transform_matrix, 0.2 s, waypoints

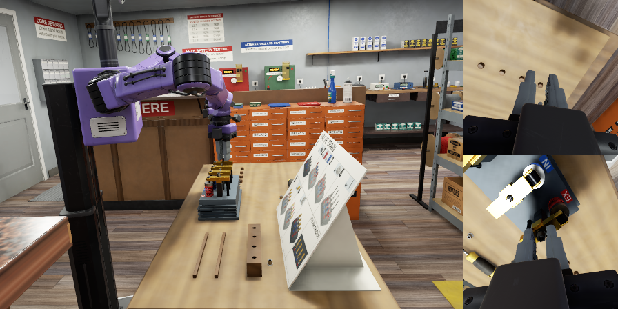R 423 -111 164, 0 0 -100, -75 66 0, 17. L 434 183 196, 0 0 -100, 7 100 0, 17. Base. Camera 231 -1293 474, 18 95 -25, 98 -20 -5
right matrix: -0.663 -0.748 0.004 0.423 -0.748 0.663 0.002 -0.111 -0.004 -0.002 -1.000 0.164; gripper: 0.017
left matrix: -0.997 0.072 -0.001 0.434 0.072 0.997 -0.001 0.183 0.001 -0.001 -1.000 0.196; gripper: 0.017
base: 0.000 0.000 0.000

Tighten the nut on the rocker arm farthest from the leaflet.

right matrix: -0.661 -0.750 0.004 0.424 -0.750 0.661 0.000 -0.111 -0.003 -0.002 -1.000 0.163; gripper: 0.003
left matrix: -0.997 0.071 -0.001 0.434 0.071 0.997 -0.001 0.183 0.001 -0.001 -1.000 0.196
